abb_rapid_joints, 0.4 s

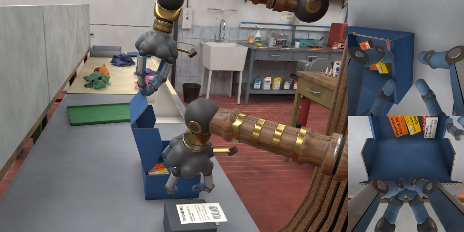R joints 21 102 -102 97 87 -73 31, 727 20 311, 23 0 -97, 68 72 16, 0, tips 0 -11 180, 10 0 180, 1 9 182, -10 -1 183. L joints 66 56 -96 103 80 -74 -9, 620 185 87, 1 -51 -86, -72 60 -36, 65, tips 0 42 179, 42 0 179, -1 -43 179, -41 0 179. Torso joints 413. Base. Camera 782 987 558, -14 -93 -33, -99 13 6
T_ROB_R: MoveAbsJ [20.7,101.8,-101.8,96.9,87.3,-73.5,31.3], vmax, fine, tool0;
T_ROB_R: g_MoveTo 0.0;
T_ROB_R: Set_thumb [0.0,-10.5,180.0];
T_ROB_R: Set_index [10.0,0.5,180.2];
T_ROB_R: Set_middle [1.0,8.7,181.6];
T_ROB_R: Set_ring [-10.1,-0.6,182.5];
T_ROB_L: MoveAbsJ [65.8,55.5,-95.5,103.3,79.6,-73.7,-8.8], vmax, fine, tool0;
T_ROB_L: g_MoveTo 65.1;
T_ROB_L: Set_thumb [0.0,42.0,178.6];
T_ROB_L: Set_index [42.4,0.0,179.2];
T_ROB_L: Set_middle [-0.6,-42.7,179.1];
T_ROB_L: Set_ring [-41.4,-0.1,178.7];
Set_torso [412.7];
Set_base [0.0,0.0,0.0];

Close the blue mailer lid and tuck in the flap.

T_ROB_R: MoveAbsJ [21.7,101.5,-105.2,105.6,78.1,-70.4,41.6], vmax, fine, tool0;
T_ROB_R: Set_thumb [0.0,1.5,173.0];
T_ROB_R: Set_index [-6.7,-0.3,170.5];
T_ROB_R: Set_middle [-0.1,-10.8,171.7];
T_ROB_R: Set_ring [12.0,0.2,171.3];
T_ROB_L: MoveAbsJ [65.3,55.6,-95.9,103.1,78.9,-73.8,-8.3], vmax, fine, tool0;
T_ROB_L: g_MoveTo 63.3;
T_ROB_L: Set_thumb [0.0,42.1,178.7];
T_ROB_L: Set_index [42.9,2.8,179.9];
T_ROB_L: Set_middle [-2.7,-40.7,179.1];
T_ROB_L: Set_ring [-41.7,-0.1,178.8];
